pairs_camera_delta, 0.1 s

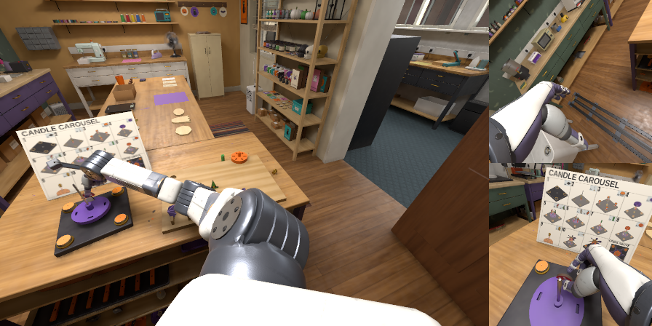R -587 105 723, -44 82 37, -46 -56 69, 7, tips 15 31 125, 16 62 126, 7 45 70, -10 41 63, -22 39 57. L -549 452 -49, 0 80 61, 99 10 -13, 96, tips 15 12 123, 21 -106 124, 4 -106 125, -13 -107 122, -28 -104 102. Base. Head -81 37. Camera 631, 0 -80 -61

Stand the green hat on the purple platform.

R: position x=+29 y=-16 z=-4 rotation rx=+0.0 ry=+0.7 rz=-0.5 grip=-1 thumb thumb_x=+0 thumb_y=+0 thumb_z=+0 index index_x=-1 index_y=+0 index_z=+0 middle middle_x=+0 middle_y=-1 middle_z=+1 ring ring_x=+0 ring_y=+0 ring_z=+1 little little_x=+1 little_y=+0 little_z=+2 | L: position x=+0 y=+0 z=+0 | head pan=+0.1 tilt=+0.0
